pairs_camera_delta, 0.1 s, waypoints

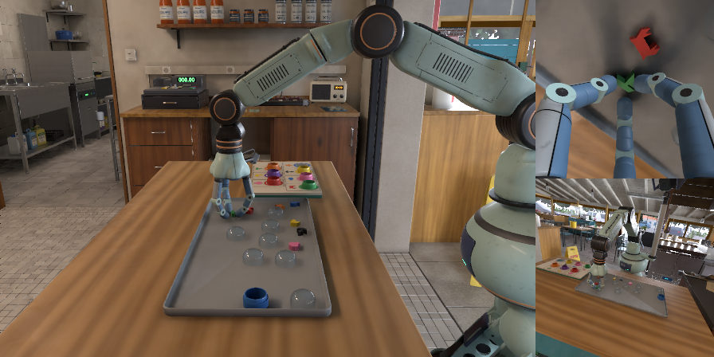R -90 79 997, 0 96 30, 37 28 -89, 20, tips 0 -18 146, 16 10 146, -15 9 146. Base. Camera 389, -1 -96 -30

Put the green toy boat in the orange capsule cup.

position x=+0 y=-32 z=+1 rotation rx=-0.2 ry=+0.2 rz=+0.0 grip=-2 thumb thumb_x=+0 thumb_y=+2 thumb_z=-1 index index_x=-1 index_y=-2 index_z=-1 middle middle_x=+0 middle_y=+0 middle_z=+0 | base forward=+0 left=+0 turn_left=+0.0
